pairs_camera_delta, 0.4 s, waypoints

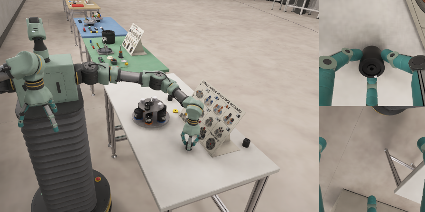R -457 57 916, -5 85 52, 93 -15 35, 142, tips 0 -82 147, 71 41 147, -71 41 147. L 166 215 1282, -5 86 51, 95 -12 29, 34, tips 0 25 147, 22 -13 147, -22 -13 147. Base. Camera 866, 5 -86 -52

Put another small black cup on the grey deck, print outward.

R: position x=+0 y=+0 z=+0 rotation rx=+0.0 ry=+0.0 rz=-0.1 thumb thumb_x=+0 thumb_y=+0 thumb_z=+0 index index_x=+0 index_y=+0 index_z=+0 middle middle_x=+0 middle_y=+0 middle_z=+0 | L: position x=+0 y=-7 z=-4 rotation rx=+0.0 ry=-0.1 rz=-0.3 grip=-17 thumb thumb_x=+0 thumb_y=-16 thumb_z=-7 index index_x=-21 index_y=+12 index_z=-12 middle middle_x=+21 middle_y=+13 middle_z=-12 | base forward=+0 left=+0 turn_left=+0.0
